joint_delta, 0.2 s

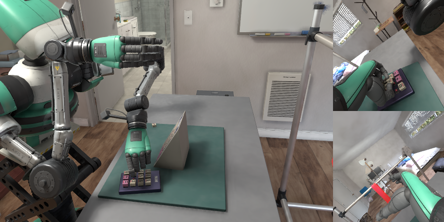R joints 64 2 -25 133 5 -91 99, 499 8 440, 55 83 -13, 84 -53 15, 96, tips 15 -12 123, 21 106 124, 4 106 125, -13 107 122, -28 104 102. L joints 106 39 -104 118 67 -36 29, 458 -52 53, 7 -14 -99, -47 87 -15, 5, tips 18 -32 107, 18 -60 109, 6 -45 65, -10 -42 58, -21 -41 53. Torso joints 175. Camera 837 -592 575, -39 81 -43, 91 42 -4

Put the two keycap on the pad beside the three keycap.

L498499500498499501499495t500497498i501505497m500500500r500500500l501500501
